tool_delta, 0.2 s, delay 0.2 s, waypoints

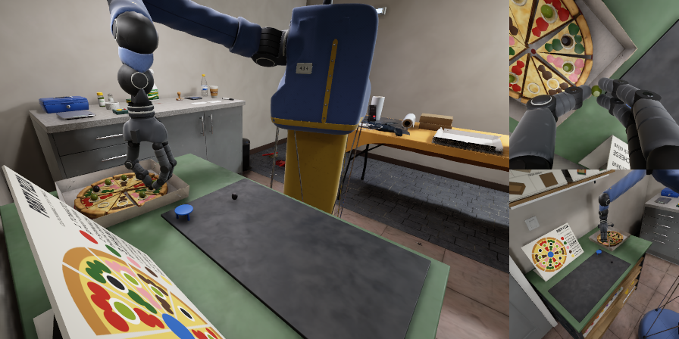R -279 302 598, 0 100 0, 99 0 -11, 9, tips 0 -16 176, 15 15 177, -15 15 178. Base. Camera 394, 1 41 91, 100 -2 0

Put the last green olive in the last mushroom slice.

R483414511501500457498t500501499i500499500m500500500 B500500500
